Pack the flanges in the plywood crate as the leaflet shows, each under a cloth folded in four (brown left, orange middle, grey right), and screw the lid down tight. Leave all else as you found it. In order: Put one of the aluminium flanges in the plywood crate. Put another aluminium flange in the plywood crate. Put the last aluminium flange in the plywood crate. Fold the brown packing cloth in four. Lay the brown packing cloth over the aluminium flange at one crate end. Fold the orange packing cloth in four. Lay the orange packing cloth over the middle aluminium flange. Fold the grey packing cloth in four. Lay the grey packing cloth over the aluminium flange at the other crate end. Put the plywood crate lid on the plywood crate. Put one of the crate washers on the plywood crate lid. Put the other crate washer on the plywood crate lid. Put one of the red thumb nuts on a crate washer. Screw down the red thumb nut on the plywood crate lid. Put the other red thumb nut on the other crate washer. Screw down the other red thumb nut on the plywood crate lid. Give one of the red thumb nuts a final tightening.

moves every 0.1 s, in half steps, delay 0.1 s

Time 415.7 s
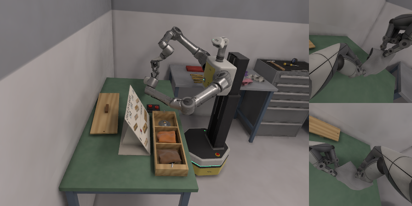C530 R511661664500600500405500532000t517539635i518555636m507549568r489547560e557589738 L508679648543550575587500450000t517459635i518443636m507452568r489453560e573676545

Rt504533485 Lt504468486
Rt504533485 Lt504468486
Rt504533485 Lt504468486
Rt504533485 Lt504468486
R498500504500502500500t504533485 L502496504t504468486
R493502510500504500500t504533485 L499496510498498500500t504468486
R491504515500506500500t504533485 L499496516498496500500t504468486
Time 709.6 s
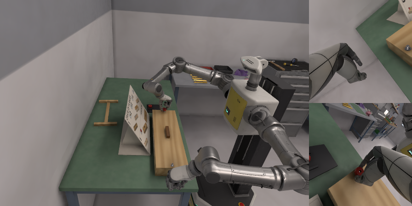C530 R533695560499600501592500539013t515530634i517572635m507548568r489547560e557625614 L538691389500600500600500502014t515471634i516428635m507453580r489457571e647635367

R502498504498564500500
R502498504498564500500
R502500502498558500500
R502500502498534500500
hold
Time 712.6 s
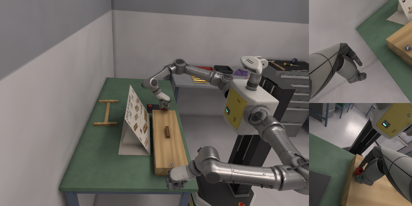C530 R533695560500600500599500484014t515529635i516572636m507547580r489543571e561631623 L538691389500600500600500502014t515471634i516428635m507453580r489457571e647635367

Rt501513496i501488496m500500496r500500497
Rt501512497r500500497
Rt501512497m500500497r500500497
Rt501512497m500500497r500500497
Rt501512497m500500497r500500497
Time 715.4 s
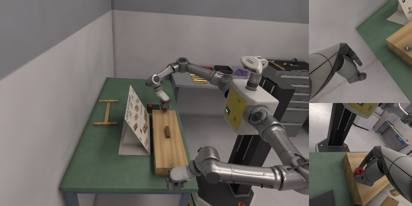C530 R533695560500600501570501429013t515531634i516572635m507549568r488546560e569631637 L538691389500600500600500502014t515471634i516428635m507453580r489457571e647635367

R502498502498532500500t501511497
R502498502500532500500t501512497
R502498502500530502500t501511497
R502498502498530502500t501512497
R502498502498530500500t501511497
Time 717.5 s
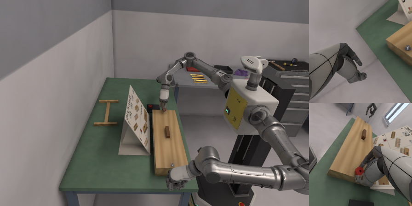C530 R533695560500600500483500401013t515531634i516571635m507549568r488546560e584624651 L538691389500600500600500502014t515471634i516428635m507453580r489457571e647635367

Rt501511497i502489497
Rt500505499i501495499
Rt500499500i499500500
Ri500501500
Rt500499500
Rt500499500i500501500
Rt500499500i500501500
Rt500497500i500503500
hold
Rt500497500m500499504r500499503
Rm500499506r500499506
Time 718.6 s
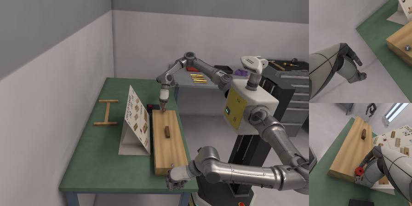C530 R533695560500600500483500401020t515526634i516576635m507549568r488546560e584623651 L538691389500600500600500502014t515471634i516428635m507453580r489457571e647635367

Rm500500506
Rm500500507r501499506
Rm500500503r501499505
Rm500500502r501499505
Rm500500502r500499503
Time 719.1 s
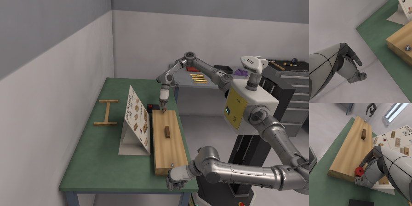C530 R533695560500600500483500401021t514525634i516577635m507547577r489544569e584623651 L538691389500600500600500502014t515471634i516428635m507453580r489457571e647635367

hold
R502500500500484500500m500500502
R502500500500460500500m500500502
R502500500500444500500
R500498500500438500500
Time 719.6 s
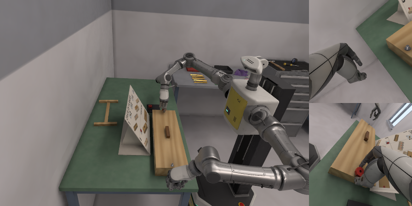C530 R533695560500600500502500400020t514525634i516577635m507547579r489543571e581627649 L538690389500600500600500502014t515471634i516428635m507453580r489457571e647635367

R500498500500436500500
R502498500500438500500
R502500500502438498500
R502498500502438498500
R502498500502438500500
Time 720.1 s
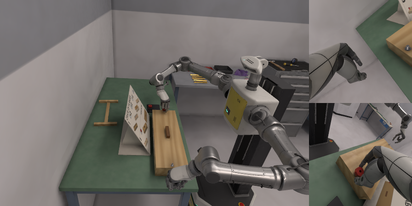C530 R533695560500600500557500418020t514525634i516577635m507547580r489543571e571632639 L538690389500600500600500502014t515471634i516428635m507453580r489457571e647635367

R502498500502438500500
R502498500502438500500
R502500502502438500500
R502500502502438500500
R500498502502438500500
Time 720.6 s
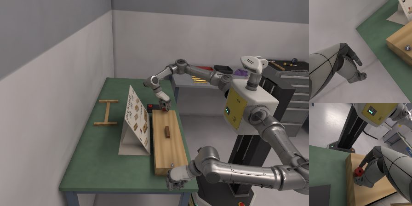C530 R533695560500600499593500463020t514525634i516577635m507547580r489543571e562634627 L538691389500600500600500502014t515471634i516428635m507453580r489457571e647635367

R500498502504438500500
R502500502504438502500
R502498502502438502500
R502498502502438500500
R502498502502438500500
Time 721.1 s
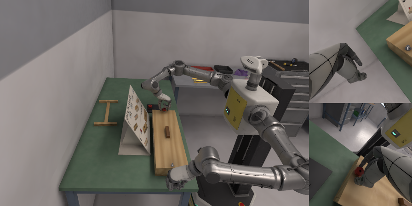C530 R533695560500600499598500520020t514525634i516577635m507547580r489543571e557632617 L538691389500600500600500502014t515471634i516428635m507453580r489457571e647635367

R502498500502438502500
R502500502502438502500
R502498502502436502500
R502498502502438502500
R502498502502438500500
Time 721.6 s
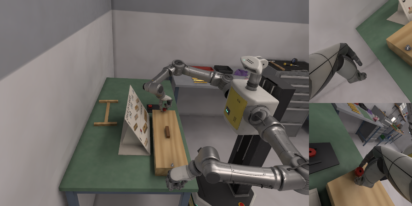C530 R533695560499600499571501571020t514525634i516577635m507547580r489543571e556628611 L538691389500600500600500502014t515471634i516428635m507453580r489457571e647635367

R502498502502438500500
R502498502500438502500
R502498502500440502500
R502498504502456500500
R502498502500480500500
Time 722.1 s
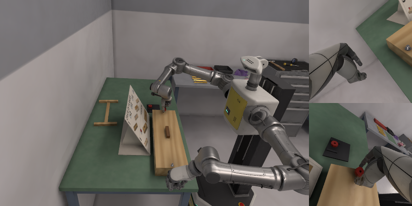C530 R533695560499600500522500598020t514525634i516577635m507547580r489543571e556623610 L538691389500600500600500502014t515471634i516428635m507453580r489457571e647635367

hold
hold
R502498502500500500500
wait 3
Rt501503500i500496500
Rt501504500i500495500
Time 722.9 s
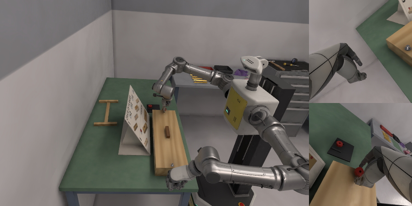C530 R533695560500600500517500599020t514526634i516576635m507547580r489543571e556623611 L538691389500600500600500502014t515471634i516428635m507453580r489457571e647635367

Ri500495500
Rt501503500i500495500
Rt500499500i500494500
Rt500502500i500496499
Rt500507499i501493498m500500498r500500498
Rt501511497i502489496m500500496r500500497
Rt501511497r500500497
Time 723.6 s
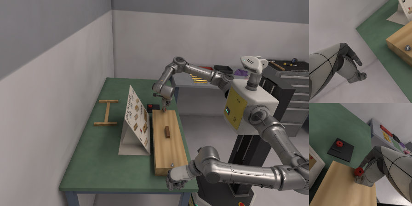C530 R533695560500600500517500599014t515529634i516571636m507547579r489543570e556623611 L538691389500600500600500502014t515471634i516428635m507453580r489457571e647635367

Rt501512497i502488497m500500497r500500497
Rt501511498m500500497r500500497
Rt501511498m500500497r500500497
Rt501511498m500500497r500500497
Rt501511498m500500497r500501497
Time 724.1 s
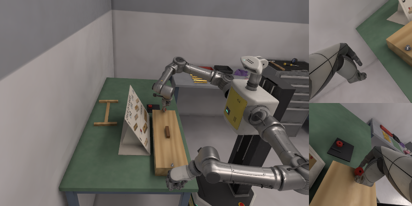C530 R533695560500600500517500599013t515530634i517571635m507547573r489543566e556623611 L538691389500600500600500502014t515471634i516428635m507453580r489457571e647635367

Rt501511497m500500497r500501497
hold
Rt501511497m500501497r500501498
hold
hold
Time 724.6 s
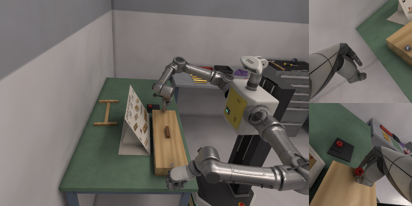C530 R533695560500600500517500599013t515530634i517571636m507548568r489545561e556623611 L538691389500600500600500502014t515471634i516428635m507453580r489457571e647635367

R502500502500508500500t501511498r500502499
R502500502500536500500t501511498
R502500502500564500500t501511498
R502500502500578500500t501511497
R502500502500580500500
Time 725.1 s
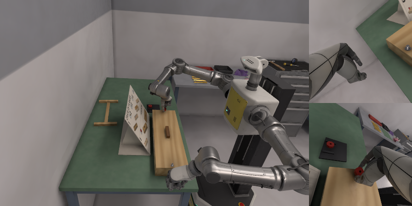C530 R533695560499600500555500584013t515530634i517571636m507548568r489547560e555627610 L538691389500600500600500502014t515471634i516428635m507453580r489457571e647635367

R502500502500580500500
R502500502498580500500
R502500502498580500500
R502500502498580500500
R502500502500580500500
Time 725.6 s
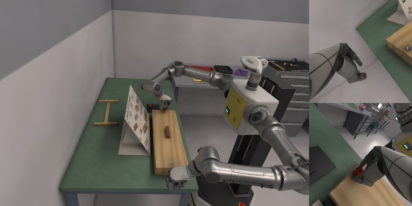C530 R533695560500600501597500524013t515530634i517571636m507548568r489547560e557634617 L538691389500600500600500502014t515471634i516428635m507453580r489457571e647635367

R502500502498580500500
R502500502498580502500
R502500504498580502500
R502498502498580500500
R502500502498580500500
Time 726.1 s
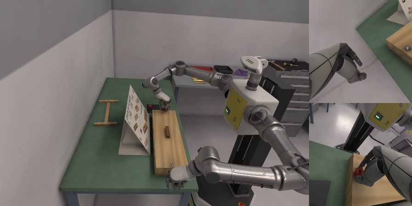C530 R533695560500600502588501452013t515530634i517571636m507548568r489547560e564636630 L538691389500600500600500502014t515471634i516428635m507453580r489457571e647635367

R502500502498580502500
R502498504496580502500
R502500504496580502500
R502500502498580502500
R502500502498580502500
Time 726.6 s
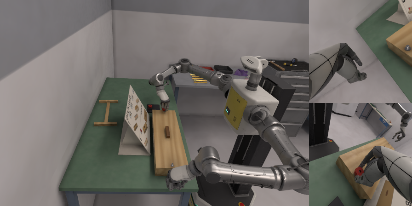C530 R533695560500600501531501405013t515530634i517570636m507548568r489547560e576634646 L538690389500600500600500502014t515471634i516428635m507453580r489457571e647635367

R502500502498580502500
R502498502498572502500
R502498502498542502500
R502498502498514502500
hold
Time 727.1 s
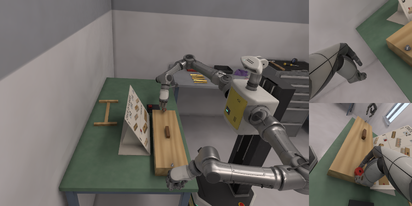C530 R533695560500600500483500401013t515530634i517570636m507548568r489547560e584629652 L538691389500600500600500502014t515471634i516428635m507453580r489457571e647635367

hold
R502498502500500500500t501508498i500492498
Rt500502500i500498500
Rt500499500i501500500
Ri501500500
Rt500499500i500501500
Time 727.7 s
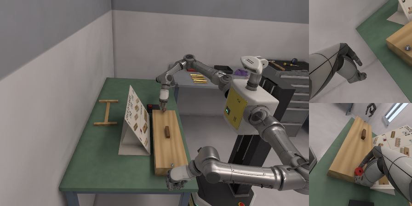C530 R533695560500600500483500401016t515528634i517573636m507548568r489547560e584629652 L538691389500600500600500502014t515471634i516428635m507453580r489457571e647635367

Rt500499500
Rt500497500i500503500
Rt499496500i500504500
Rt500498500m500500501
Rm500499506r500498505
hold
Ri499500499m499500506r500499506
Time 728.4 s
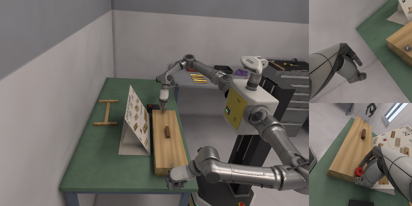C530 R533695560500600500483500401021t514525634i517577636m507547573r489545564e584629652 L538691389500600500600500502014t515471634i516428635m507453580r489457571e647635367

Rm499500506r500499506
Rm500500506
Rm500499504r500499504
Rm500500502r500499502
R502500500500494500500
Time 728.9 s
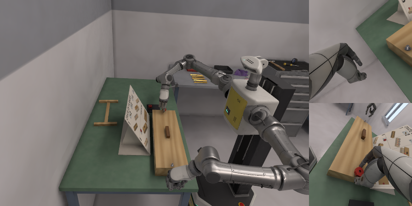C530 R533695560500600500483500401020t514525634i516577635m507547580r489544571e584629652 L538691389500600500600500502014t515471634i516428635m507453580r489457571e647635367

R502500500500472500500
R502498502500450500500
R502498502500440500500
R502500500500438500500
R500498500500438500500
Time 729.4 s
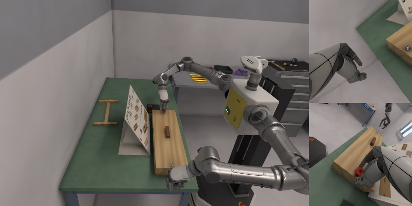C530 R533695560500600500525500403020t514525634i516577635m507547580r489543571e578634647 L538691389500600500600500502014t515471634i516428635m507453580r489457571e647635367

R500498500502438500500
R502498500502436500500
R502498500502436500500
R502498500502438500500
R502498500502438500500
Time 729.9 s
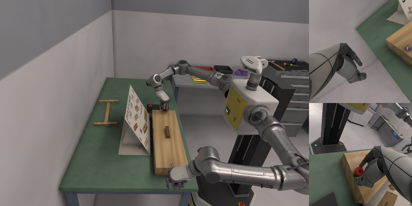C530 R533695560500600500574500433020t514525634i516577635m507547580r489543571e568638636 L538691389500600500600500502014t515471634i516428635m507453580r489457571e647635367

R502498500502438500500
R502498502502438500500
R502498502502438500500
R502498502502438500500
R502500502502436500500
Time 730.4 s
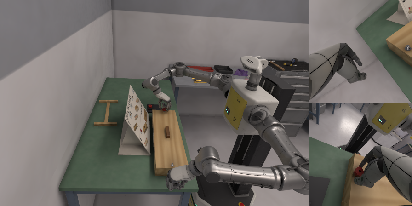C530 R533695560500600499599500485020t514525634i516577635m507547580r489543571e560638624 L538691389500600500600500502014t515471634i516428635m507453580r489457571e647635367

R502498502502438502500
R502498502504438502500
R502498502504438502500
R502498502502438500500
R502498502502436500500
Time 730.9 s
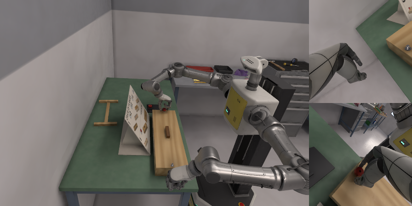C530 R533695560500600500591500542020t514525634i516577635m507547580r489543571e556635615 L538691389500600500600500502014t515471634i516428635m507453580r489457571e647635367

R502498502502438502500
R502498502502438502500
R502498502502438502500
R502498502500438500500
R502498502500438500500
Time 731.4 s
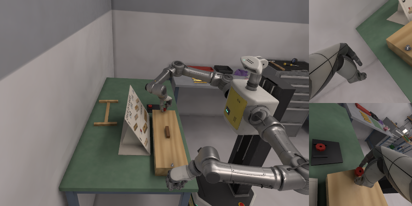C530 R533695560500600500553501585020t514525634i516577635m507547580r489543571e555630611 L538691389500600500600500502014t515471634i516428635m507453580r489457571e647635367

R500498502502438500500
R502498502502444502500
R502498502500468502500
R502498502500490500500
hold
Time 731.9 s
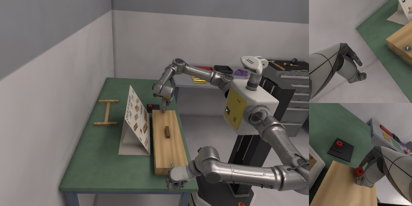C530 R533695560499600500517500599020t514525634i516577635m507547580r489543571e556626611 L538691389500600500600500502014t515471634i516428635m507453580r489457571e647635367

hold
R504498502
hold
hold
hold
Rt500502500
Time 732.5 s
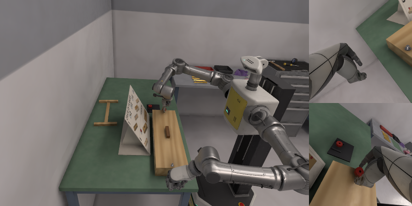C530 R533695560499600500517500598020t514525634i516577635m507547580r489543571e556626611 L538691389500600500600500502014t515471634i516428635m507453580r489457571e647635367

R502500502t501505500i500496500
hold
Rt501504500
Rt500499500i500496500
Ri500496500
Ri500496500
Rt500505499i500498499
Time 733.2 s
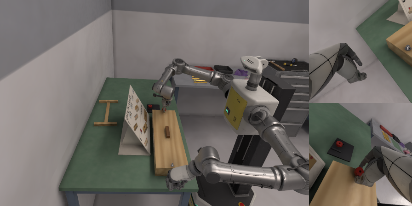C530 R533695560499600500517500598015t515528634i517572636m507547580r489543571e556626611 L538691389500600500600500502014t515471634i516428635m507453580r489457571e647635367

Rt501509498i501494498m500500497r500500497
Rt501513497i501490497
Rt501512498m500500496r500500497
Rt501511498m500500497r500500497
Rt501511498m500500497r500500497
Rt501511497m500500497r500500497
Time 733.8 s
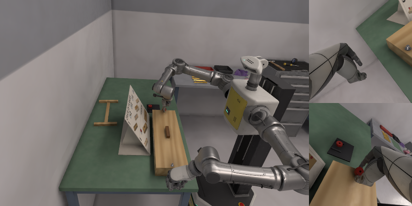C530 R533695560499600500517500598013t515530634i516571635m507547575r489543567e556626611 L538691389500600500600500502014t515471634i516428635m507453580r489457571e647635367

Rt501511497m500500497r500501497
hold
Rt501511497m500500497r500501497
Rt501511497m500500497r500501497
Rt501511497m500500497
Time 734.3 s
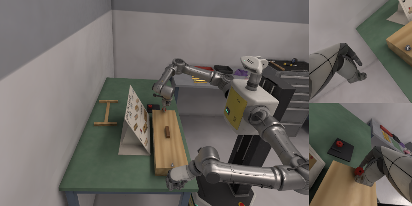C530 R533695560499600500517500598013t515530634i516571635m507547571r489545563e556626611 L538691389500600500600500502014t515471634i516428635m507453580r489457571e647635367

R502498502500520500500t501511498m500501498r500501498
R502498502498552500500t501511498m500501498r500502499
R502498502498574500500t501511497m500501499
R502500502500580500500t501511497
R502500502500580500500t501511497
